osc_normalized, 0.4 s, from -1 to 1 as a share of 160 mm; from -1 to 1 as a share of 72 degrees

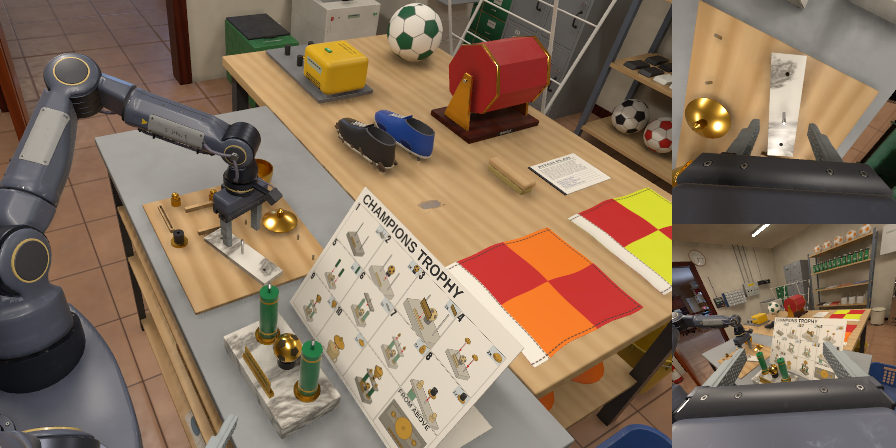R 284 -343 358, 75 66 -7, 65 -75 -12, 110. L 489 259 84, 0 0 -100, -94 -33 0, 69. Base. Camera 155 -562 876, 44 62 -65, 86 -50 10

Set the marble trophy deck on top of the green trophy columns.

[0.000, 0.000, 0.000, 0.000, 0.000, 0.000, -1.00, 0.004, -0.005, -0.225, 0.000, 0.000, 0.000, -0.25, 0.000, 0.000, 0.000]
